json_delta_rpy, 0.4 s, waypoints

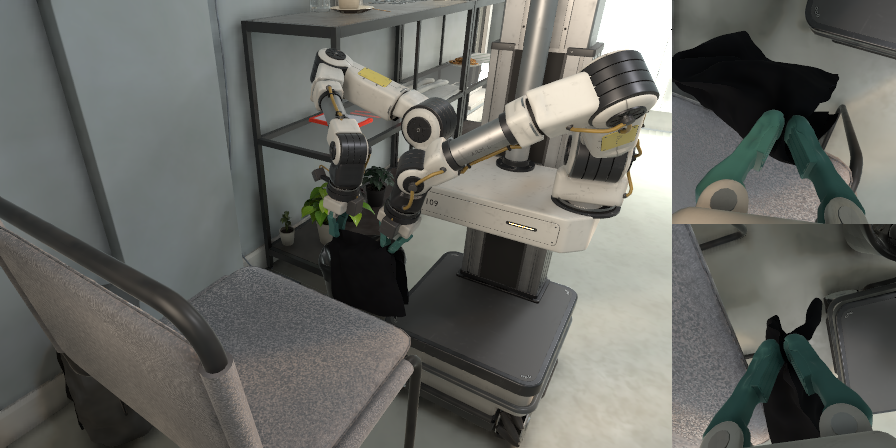R 322 -260 558, 0 -17 -98, -100 0 0, 2. L 327 -123 569, -15 -31 -94, 0 95 -31, 2. Camera 1052 268 1075, -71 -51 -49, -58 81 -2

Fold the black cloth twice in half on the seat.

{"right": {"position": {"x": 39.9, "y": -0.1, "z": -2.7}, "grip": 0.00}, "left": {"position": {"x": 40.0, "y": -0.1, "z": -2.4}, "grip": 0.00}}
